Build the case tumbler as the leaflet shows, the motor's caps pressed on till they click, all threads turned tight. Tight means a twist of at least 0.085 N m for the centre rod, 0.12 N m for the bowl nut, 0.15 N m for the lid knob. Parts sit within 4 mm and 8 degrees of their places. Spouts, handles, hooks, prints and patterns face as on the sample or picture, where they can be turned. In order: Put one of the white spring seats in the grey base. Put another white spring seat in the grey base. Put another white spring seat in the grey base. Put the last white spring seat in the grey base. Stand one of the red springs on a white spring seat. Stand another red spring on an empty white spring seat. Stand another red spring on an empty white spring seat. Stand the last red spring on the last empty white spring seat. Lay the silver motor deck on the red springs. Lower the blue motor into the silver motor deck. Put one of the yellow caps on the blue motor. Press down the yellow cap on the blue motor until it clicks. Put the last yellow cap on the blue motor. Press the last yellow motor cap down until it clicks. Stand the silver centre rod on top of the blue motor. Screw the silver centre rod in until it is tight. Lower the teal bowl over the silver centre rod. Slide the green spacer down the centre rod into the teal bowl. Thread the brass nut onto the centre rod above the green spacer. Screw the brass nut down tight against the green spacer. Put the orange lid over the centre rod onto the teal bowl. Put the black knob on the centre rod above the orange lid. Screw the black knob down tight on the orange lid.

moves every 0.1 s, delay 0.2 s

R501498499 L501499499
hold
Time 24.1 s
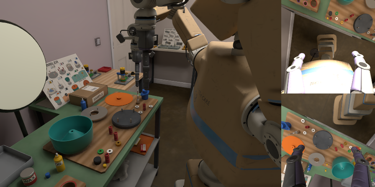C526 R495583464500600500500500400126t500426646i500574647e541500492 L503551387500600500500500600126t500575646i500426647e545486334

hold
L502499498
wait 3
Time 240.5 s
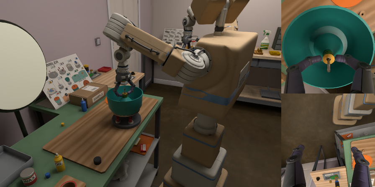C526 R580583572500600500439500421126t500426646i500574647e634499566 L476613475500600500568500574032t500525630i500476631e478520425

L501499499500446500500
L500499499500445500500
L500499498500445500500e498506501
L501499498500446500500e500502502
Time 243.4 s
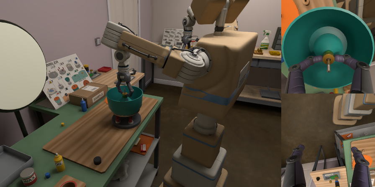C526 R580583572500600500439500421126t500426646i500574647e634499566 L476613475500600500573500431025t500522630i500480630e476525425

L501498499500543500500
L501499499500553500500e505491503
L500499499500556500500
L500498498500556500500
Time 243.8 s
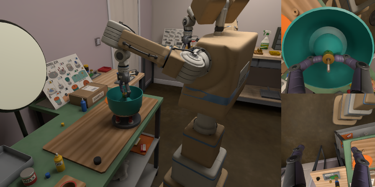C526 R580583572500600500439500421126t500426646i500574647e634499566 L476614475500600500528500404025t500522630i500480630e477522425

L500499499500555500500
L500499499500555500500e505492503
L500499498500555500500e502496502
L501499498500554500500
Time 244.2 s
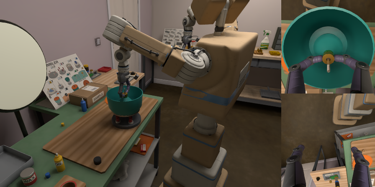C526 R580583572500600500439500421126t500426646i500574647e634500566 L476614475500600500448500415025t500521630i500480631e479519426

L500499499500554500500e500500501
L500499499500554500500
L500499498500555500500e500502501
L501499498500555500500
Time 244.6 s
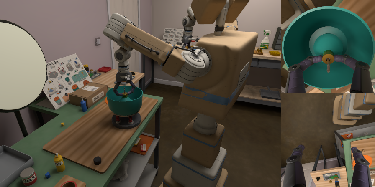C526 R580583572500600500439500421126t500426646i500574647e634499566 L476614475500600500402500480025t500521630i500480631e480518426

L500499499500555500500e501500502
L500499499500555500500e500502503
L501499499500554500500
L501499498500555500500e499503501
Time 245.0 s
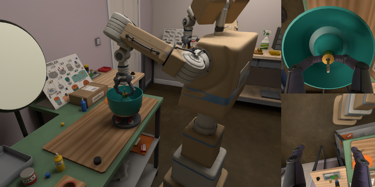C526 R580583572500600500438500421126t500426646i500574647e634499566 L476614475500600500419500558025t500521630i500480631e480518426

L500499498500555500500
L500499499500554500500e499502501
L501499498500554500500
L501499498500554500500e499502500
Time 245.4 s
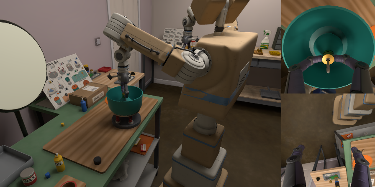C526 R580583572500600500439500421126t500426646i500574647e634499566 L476614475500600500488500599025t500521630i500480631e479518426

L501499498500555500500
L500499498500554500500e500501501
L500499498500555500500
L500499498500556500500
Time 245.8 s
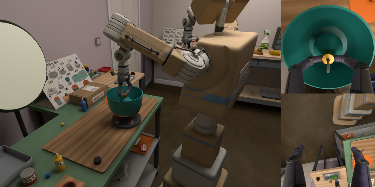C526 R580583572500600500439500421126t500426646i500574647e634499566 L476614475500600500564500577025t500521630i500480631e480518426

L501499498500556500500
L501499498500554500500
L500499498500551500500
L500499498501532500500
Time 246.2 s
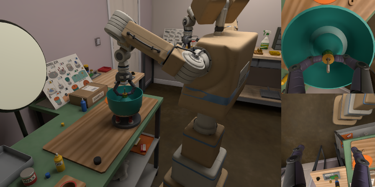C526 R580583572500600500439500421126t500426646i500574647e634499566 L476614475500600500600500505025t500521630i500480631e481515427

hold
hold
L500499498500500500500
hold
